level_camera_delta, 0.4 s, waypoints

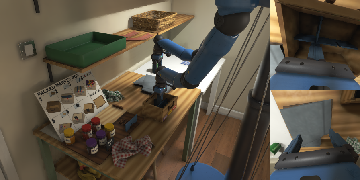R 170 638 1483, 0 100 0, -45 0 -89, 94. L 171 767 1227, 0 100 0, -57 0 -82, 3. Base. Camera 815, 0 48 88, 100 0 0

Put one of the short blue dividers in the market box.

R500500500 L500501499500500500512
